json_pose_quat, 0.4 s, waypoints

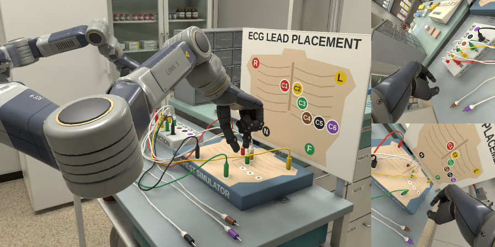R 549 -319 155, 6 -22 -97, 99 13 3, 5, tips 15 32 124, 15 61 126, 7 44 74, -10 41 66, -21 39 60. L 548 291 155, 1 23 -97, -99 11 2, 5, tips 15 -33 124, 16 -62 125, 6 -43 74, -10 -40 66, -22 -39 60. Base. Camera 108 -844 422, 48 82 -31, 86 -51 -1
{"right": {"position": [0.549, -0.319, 0.155], "rotation": [0.094, 0.655, 0.747, -0.064], "gripper": 0.005, "thumb": [0.015, 0.032, 0.124], "index": [0.015, 0.061, 0.126], "middle": [0.007, 0.044, 0.074], "ring": [-0.010, 0.041, 0.066], "little": [-0.021, 0.039, 0.060]}, "left": {"position": [0.548, 0.291, 0.155], "rotation": [0.081, -0.661, 0.741, 0.086], "gripper": 0.005, "thumb": [0.015, -0.033, 0.124], "index": [0.016, -0.062, 0.125], "middle": [0.006, -0.043, 0.074], "ring": [-0.010, -0.040, 0.066], "little": [-0.022, -0.039, 0.060]}, "base": [0.000, 0.000, 0.000]}

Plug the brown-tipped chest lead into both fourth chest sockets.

{"right": {"position": [0.506, -0.349, 0.135], "rotation": [0.203, 0.639, 0.725, -0.159], "thumb": [0.015, 0.033, 0.124], "middle": [0.006, 0.044, 0.074]}, "left": {"position": [0.507, 0.326, 0.136], "rotation": [0.189, -0.659, 0.705, 0.181], "index": [0.015, -0.062, 0.125], "ring": [-0.010, -0.041, 0.066], "little": [-0.021, -0.039, 0.059]}}
